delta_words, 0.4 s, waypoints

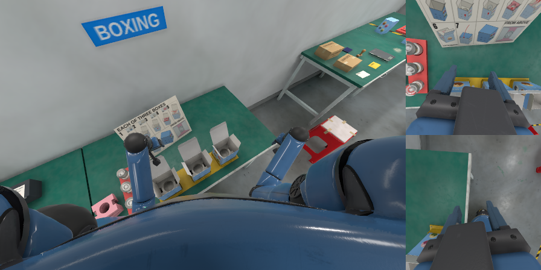R 455 733 346, 15 97 20, 73 3 -69, 60. L -252 646 297, -5 94 34, 90 -10 42, 75. Base. Camera 910, 0 87 50, 100 0 0

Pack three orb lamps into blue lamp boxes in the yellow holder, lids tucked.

R right 0 L left 121 down 62 near 38 tipnear 10 ccw 3 tipright 2 B500500500
